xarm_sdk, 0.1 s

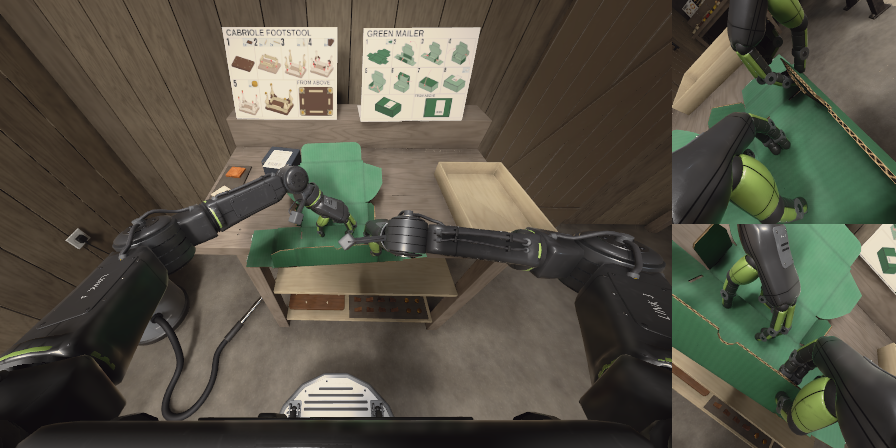R 443 -98 907, 1 0 -100, 99 11 1, 0, tips 13 42 119, 22 58 122, 6 56 120, -10 40 60, -21 40 54. L 526 -1 877, 2 -1 -100, 1 100 -1, 59, tips 15 -7 124, 23 -81 125, 6 -82 125, -10 -40 66, -22 -39 59. Base. Head 0 49. Camera 99 -2 1410, 66 0 -75, 0 -100 0
right.set_servo_cartesian([443.1, -98.2, 907.2, 179.7, -0.1, 96.2])
right.set_gripper_position(3)
right.move_thumb(13.0, 42.0, 119.0)
right.move_index(22.1, 58.5, 122.1)
right.move_middle(5.6, 56.2, 119.7)
right.move_ring(-9.6, 40.1, 59.9)
right.move_little(-21.0, 40.2, 54.3)
left.set_servo_cartesian([525.7, -0.7, 877.0, -179.6, 1.1, 179.4])
left.set_gripper_position(524)
left.move_thumb(14.6, -7.3, 124.0)
left.move_index(23.3, -80.7, 125.0)
left.move_middle(5.8, -82.2, 125.0)
left.move_ring(-9.6, -40.4, 66.0)
left.move_little(-21.6, -39.2, 59.3)
base.move(0.0, 0.0, 0.0)
head.move(-0.1, 48.7)

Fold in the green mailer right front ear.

right.set_servo_cartesian([441.2, -92.2, 906.1, 179.6, -0.4, 96.6])
right.set_gripper_position(0)
right.move_thumb(20.0, 61.0, 111.0)
right.move_index(21.1, 50.5, 120.1)
right.move_middle(5.6, 45.2, 115.7)
right.move_ring(-9.6, 41.1, 57.7)
right.move_little(-20.9, 39.9, 52.8)
left.set_servo_cartesian([522.6, 0.1, 865.8, -179.8, 0.8, 179.2])
left.set_gripper_position(495)
left.move_thumb(17.6, -13.3, 125.0)
left.move_index(24.5, -84.1, 125.5)
left.move_ring(-9.7, -40.5, 66.2)
left.move_little(-21.4, -39.2, 59.3)
head.move(0.0, 48.6)
